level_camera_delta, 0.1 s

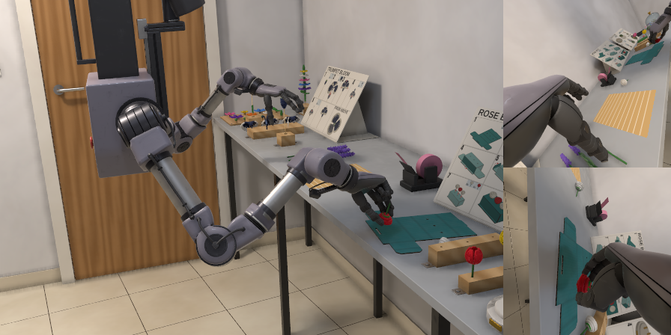R 296 558 1398, 53 82 -24, 53 -10 84, 30, tips 15 23 124, 23 70 125, 5 65 125, -12 41 60, -27 39 54. L 92 428 2082, 38 91 -19, -81 42 40, 96, tips 15 12 123, 26 -105 124, 5 -106 125, -16 -106 122, -40 -102 103. Base. Camera 1419, -2 28 96, 100 6 0

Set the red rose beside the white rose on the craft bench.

R505499535513505513485t500504500i500498500m500498500r500500500l500500501 L500500500500500500500t500500500 B500500500
